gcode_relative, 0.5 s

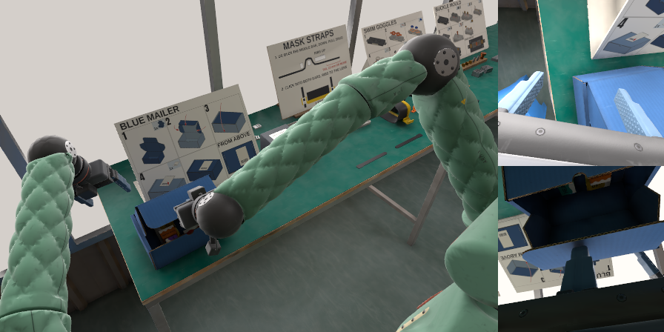R 631 316 189, 82 -9 -56, 10 99 0, 0. L 812 464 175, 21 -35 -91, -40 -88 25, 95. Base. Camera 78 538 782, 62 -45 -64, -62 -79 -4

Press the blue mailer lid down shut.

T1 G91 G1 X0.0 Y-0.3 Z0.1
T2 G91 G1 X14.0 Y-85.6 Z-20.7 A-2.1 B16.7 C-8.5 S101.5
